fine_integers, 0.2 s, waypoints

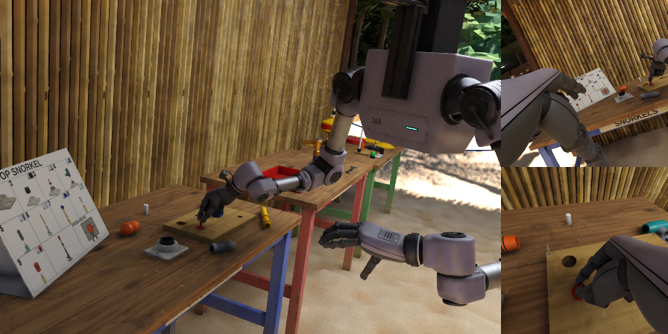R 389 -471 56, 52 8 -85, -4 -99 -12, 0, tips 14 38 124, 21 53 126, 5 43 67, -11 40 59, -27 37 54. L 389 182 202, 17 -64 -75, -52 59 -62, 96, tips 15 12 123, 26 -105 124, 5 -106 125, -16 -106 122, -40 -102 103. Base. Camera 1113 832 587, -55 -80 -22, -83 54 11
38919,-47084,5644,-29208,1049,-8170,0,1360,3806,12388,2092,5305,12584,500,4334,6750,-1146,4030,5946,-2711,3748,5440,38950,18201,20226,8818,-27701,11052,9600,1503,1198,12309,2592,-10543,12444,500,-10620,12530,-1612,-10639,12166,-3973,-10203,10318,0,0,0

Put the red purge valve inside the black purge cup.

39010,-47045,6844,-29143,1057,-8286,48,1656,4828,11985,1994,4102,12115,500,4334,6515,-1144,4130,5736,-2711,3849,5296,38959,18196,20263,8818,-27701,11052,9600,1500,1195,12310,2591,-10540,12445,500,-10616,12531,-1612,-10639,12166,-3972,-10202,10319,-48,-25,-8
